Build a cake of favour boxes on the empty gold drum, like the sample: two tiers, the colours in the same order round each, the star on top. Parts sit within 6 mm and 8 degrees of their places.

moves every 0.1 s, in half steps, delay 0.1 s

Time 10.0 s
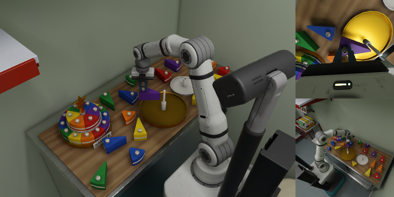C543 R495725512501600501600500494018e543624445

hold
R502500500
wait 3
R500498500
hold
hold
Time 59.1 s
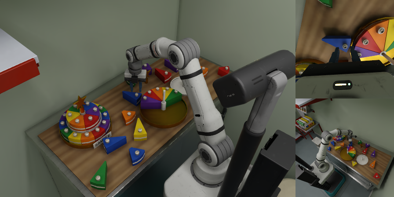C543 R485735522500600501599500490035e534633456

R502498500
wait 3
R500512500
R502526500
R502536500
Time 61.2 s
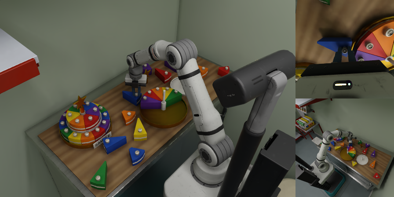C543 R485743522500600500599500490018e532635459

R500434500
R506418499500498500497
R516414498500496500500
R538430497500488500500
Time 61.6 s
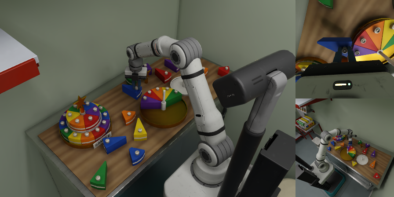C543 R486729522500600501600500491018e535631455

R562452497500480500500
R587476501500472500500
R606490507500466500500
R614498508500464500500
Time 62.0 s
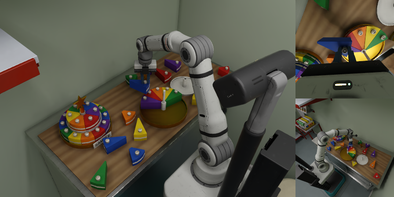C543 R500720522499600501600501507018e543626449

R616500507500464498500
R615500501500462498500
R615500495500462498500
R613500484500464500500
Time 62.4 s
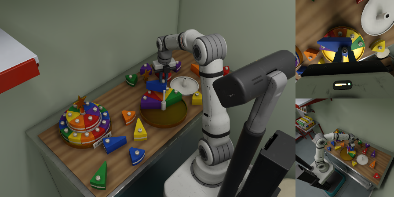C543 R524720523500600501594500533018e554622445

R607500470500464500500
R589500461500468498500
R567498460500474498500
R540500472500484498500
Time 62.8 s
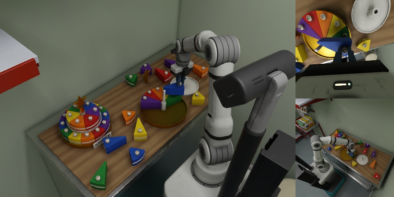C543 R545720517500600501584500554018e562618438

R520504485500492498500
R507518493
R502530498
R500524500500500500500
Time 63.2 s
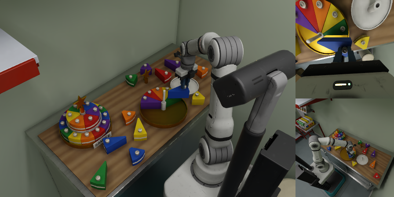C543 R549723514500600501581499559018e564617434

R500512502
hold
hold
R500500500
hold
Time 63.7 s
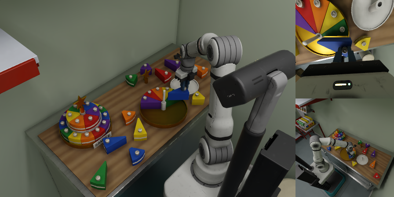C543 R549725514500600501581499559018e564618436

R500500498
R500506498
R499514496
R499526496500498500500
R498532498
R496536501
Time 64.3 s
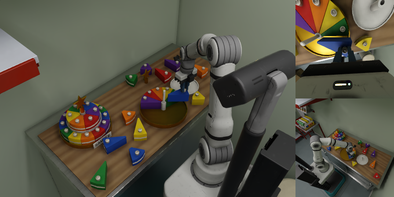C543 R549728513500600501580499560018e563618437

R492536499
R492530499
R492524499
R496526499
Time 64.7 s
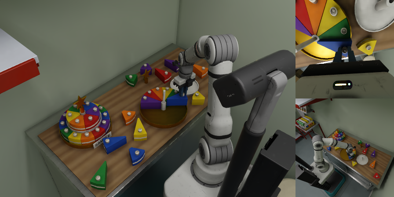C543 R547735513500600501580499560018e562619442

R498526500
R500518500
R500508500500500500508
hold
